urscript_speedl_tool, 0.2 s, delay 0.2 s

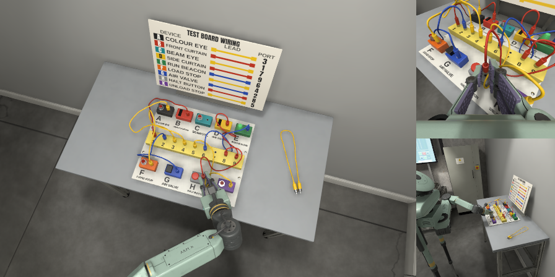R -18 1074 234, -30 57 76, 93 0 37, 13. Base. Camera 2020, -1 94 34, 100 1 0

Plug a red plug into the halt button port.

speedl(in_tool([-0.020, 0.001, 0.015, 0.00, 0.00, 0.00]), a=5)
rq_move(238)
set_base([0.000, 0.000, 0.00])
